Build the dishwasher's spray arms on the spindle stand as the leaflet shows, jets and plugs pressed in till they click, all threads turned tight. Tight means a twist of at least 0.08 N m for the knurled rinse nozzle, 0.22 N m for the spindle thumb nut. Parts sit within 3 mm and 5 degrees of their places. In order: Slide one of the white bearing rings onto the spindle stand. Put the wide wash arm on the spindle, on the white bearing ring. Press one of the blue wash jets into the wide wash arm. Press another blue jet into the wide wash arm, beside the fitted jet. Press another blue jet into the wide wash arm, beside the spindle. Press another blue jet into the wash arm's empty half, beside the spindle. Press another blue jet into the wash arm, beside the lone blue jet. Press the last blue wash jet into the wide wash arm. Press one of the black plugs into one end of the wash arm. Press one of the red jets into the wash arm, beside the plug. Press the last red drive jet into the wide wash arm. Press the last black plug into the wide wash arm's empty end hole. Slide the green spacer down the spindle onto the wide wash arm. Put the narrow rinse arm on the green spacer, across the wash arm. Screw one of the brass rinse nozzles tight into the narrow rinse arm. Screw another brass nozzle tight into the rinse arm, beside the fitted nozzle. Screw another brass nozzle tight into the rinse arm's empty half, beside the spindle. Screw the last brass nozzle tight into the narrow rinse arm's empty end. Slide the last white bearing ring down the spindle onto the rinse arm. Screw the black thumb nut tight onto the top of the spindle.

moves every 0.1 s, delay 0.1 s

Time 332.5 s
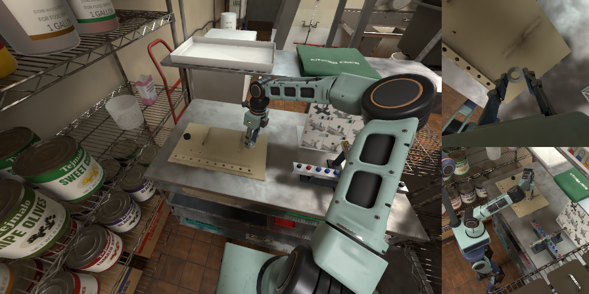C548 R540640388500600501568499574041e582542318

R546491480499492499500e528493472
R548491480499492499500e526493470
R548491480499493500500e524494469
R547490480499493500500e522495469
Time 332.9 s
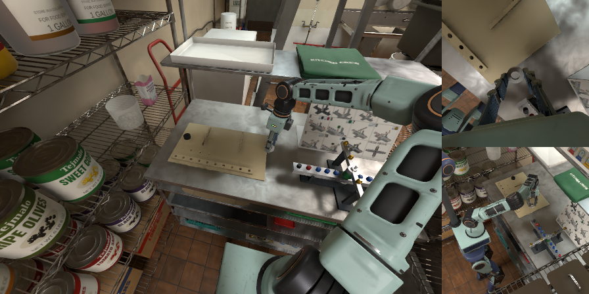C548 R560636379500600501559499581041e594538305

R547490479499492500500e520495468
R547491479499492500500e518496469
R547491480500493499500e517498470
R548491480500493499500e516500470
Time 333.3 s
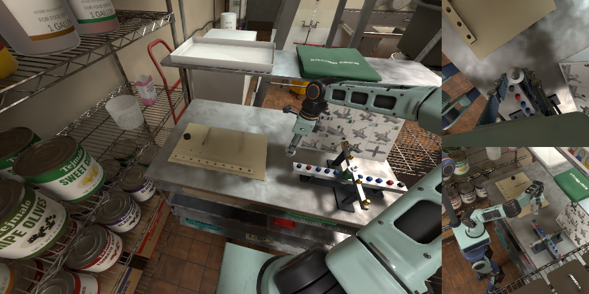C548 R581632370500600500549500587041e604536290

R548491480499492500500e514501471
R548491480499492500500e512501472
R546491480500493499500e511502474
R547491480500493499500e510503474
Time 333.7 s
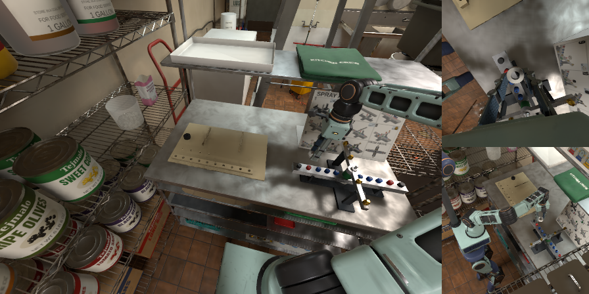C548 R602628360500600500538500592041e610536277

R547491480500493500500e509504477
R546491480499493500500e508505479
R543491481499493499500e507505482
R532494486500495499500
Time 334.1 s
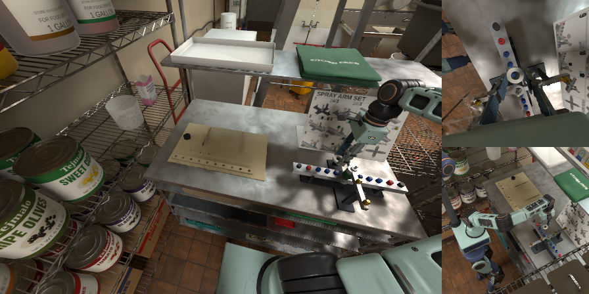C548 R622624352499600500528500596041e614538266

R520496492500497499500
R509498497
hold
hold
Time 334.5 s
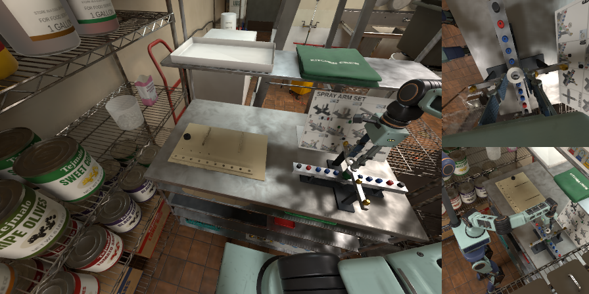C548 R630622348500600500524500597041e616540262

R500500500
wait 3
R509500495
R517502491
R514510492500500501500
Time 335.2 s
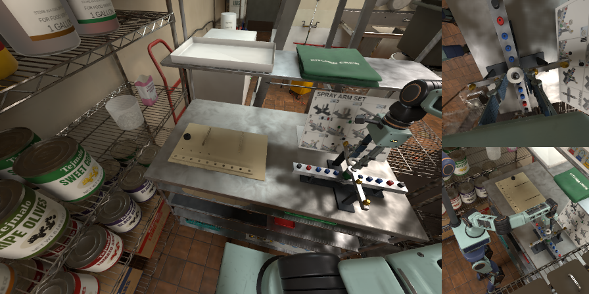C548 R633622347501600500524500597041e616539262

R507518496
R503517500
R501512500
R500509500e503506499
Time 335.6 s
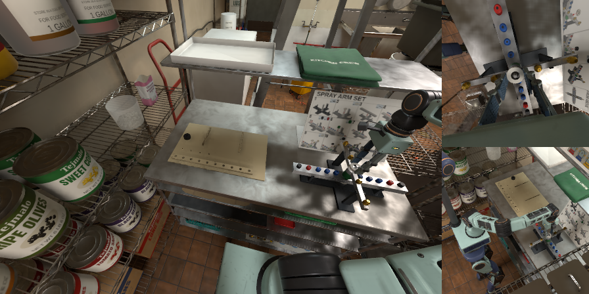C548 R636629345500600500524500597041e618542261

R500507500
R500504500
hold
hold
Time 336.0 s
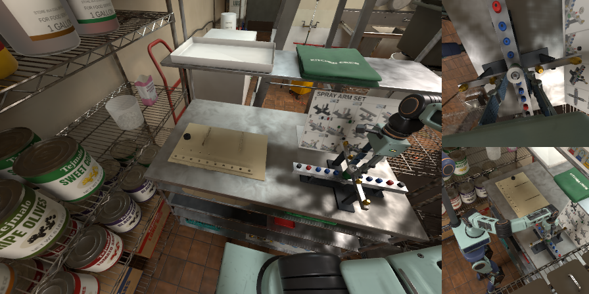C548 R636631345500600500524500597041e619544261

R500501500500500500511
hold
hold
hold
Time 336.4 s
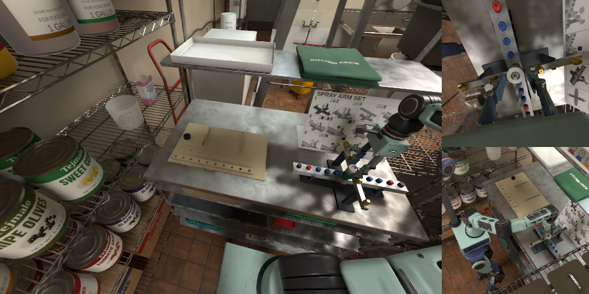C548 R636631345500600500524500597053e619544261

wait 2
R496487502
R490475504
R475478511
R461491517e493491513
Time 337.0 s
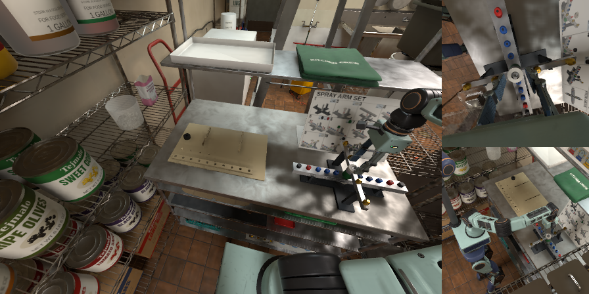C548 R634626346500600500524500597053e617541261

R453501522e494495518
R452507521e493497521
R452509521e493498524
R452509522e492499525
